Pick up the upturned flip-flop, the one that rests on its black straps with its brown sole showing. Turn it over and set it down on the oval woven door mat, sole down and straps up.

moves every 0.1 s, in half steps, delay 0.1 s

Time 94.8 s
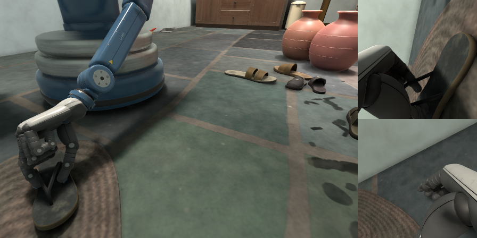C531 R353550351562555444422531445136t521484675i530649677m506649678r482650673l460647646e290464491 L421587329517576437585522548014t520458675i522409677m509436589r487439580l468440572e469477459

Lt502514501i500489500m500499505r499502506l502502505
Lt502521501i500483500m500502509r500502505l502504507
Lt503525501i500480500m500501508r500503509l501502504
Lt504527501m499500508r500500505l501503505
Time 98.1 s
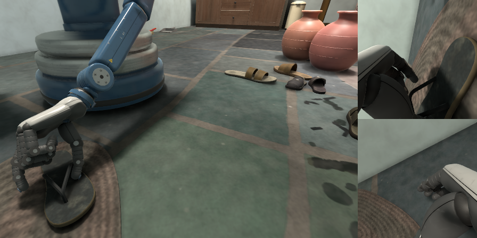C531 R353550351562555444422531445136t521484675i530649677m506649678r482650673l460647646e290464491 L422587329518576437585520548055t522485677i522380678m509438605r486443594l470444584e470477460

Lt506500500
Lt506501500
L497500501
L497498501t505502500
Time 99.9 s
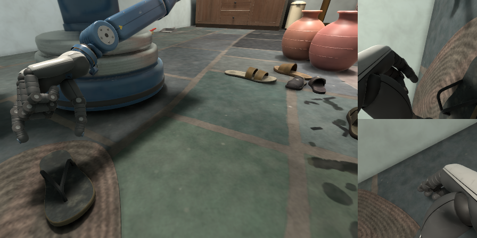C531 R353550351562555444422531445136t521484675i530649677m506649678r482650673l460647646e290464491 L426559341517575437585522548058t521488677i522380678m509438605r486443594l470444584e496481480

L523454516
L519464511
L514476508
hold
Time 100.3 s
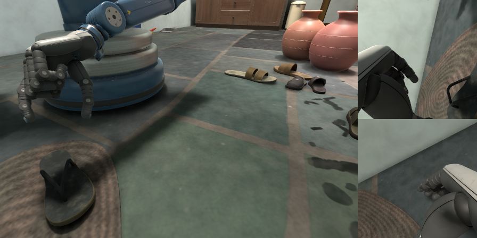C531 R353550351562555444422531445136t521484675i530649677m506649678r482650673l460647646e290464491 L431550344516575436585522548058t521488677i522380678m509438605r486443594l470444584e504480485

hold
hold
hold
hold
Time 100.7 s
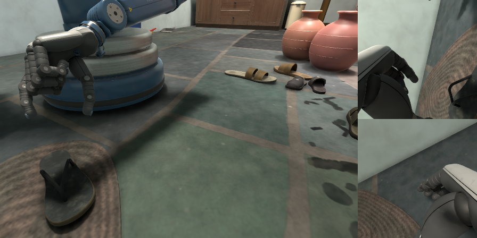C531 R353550351562555444422531445136t521484675i530649677m506649678r482650673l460647646e290464491 L432548345516575437585522548058t521488677i522380678m509438605r486443594l470444584e505480485

hold
hold
hold
hold
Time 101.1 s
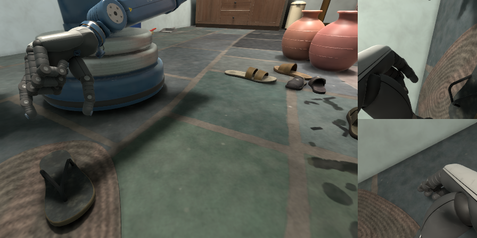C531 R353550351562555444422531445136t521484675i530649677m506649678r482650673l460647646e290464491 L432548345516575436585522548058t521488677i522380678m509438605r486443594l470444584e505480485

hold
hold
hold
hold
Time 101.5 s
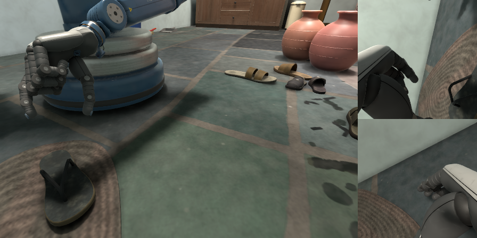C531 R353550351562555444422531445136t521484675i530649677m506649678r482650673l460647646e290464491 L432548345516575436585522548058t521488677i522380678m509438605r486443594l470444584e505480485

done
